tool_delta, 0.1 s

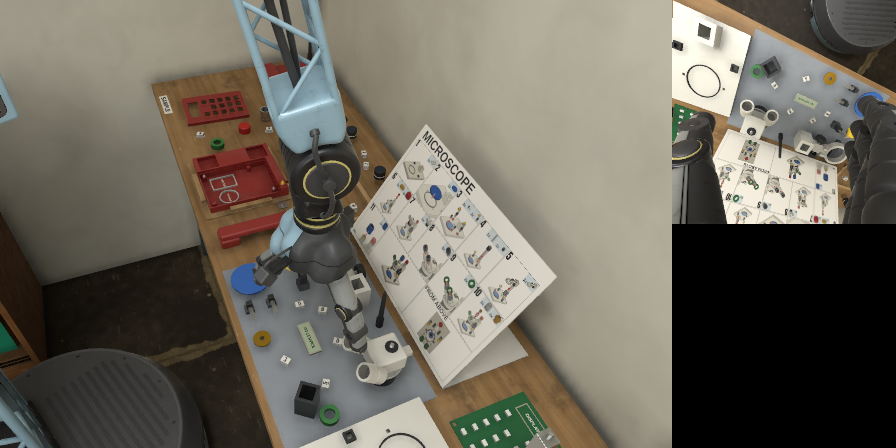R 1 682 491, 0 100 0, -69 0 72, 152, tips 0 -92 176, 30 90 178, 0 90 178, -30 90 178. Base. Camera 933, 4 72 69, 100 -5 0

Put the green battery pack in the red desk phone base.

R497500501500500500500 B499500505
